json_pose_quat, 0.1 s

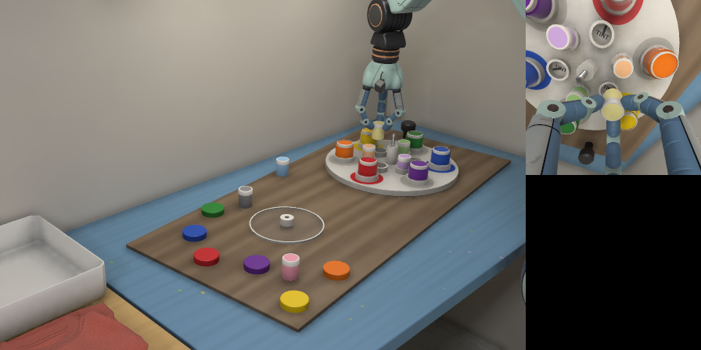R 489 -198 101, 1 1 -100, 100 -9 1, 22, tips 0 -20 144, 16 9 144, -16 9 144. Base. Camera -228 1122 628, 57 -71 -41, -78 -63 1
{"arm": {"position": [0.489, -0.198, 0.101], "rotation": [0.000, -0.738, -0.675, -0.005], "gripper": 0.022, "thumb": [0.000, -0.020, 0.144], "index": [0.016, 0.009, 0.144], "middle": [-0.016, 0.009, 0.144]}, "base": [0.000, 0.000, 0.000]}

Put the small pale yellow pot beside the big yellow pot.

{"arm": {"position": [0.486, -0.206, 0.081], "rotation": [-0.002, -0.746, -0.666, -0.002], "gripper": 0.008, "thumb": [0.000, 0.001, 0.131], "index": [-0.010, -0.008, 0.124], "middle": [0.011, -0.006, 0.125]}}
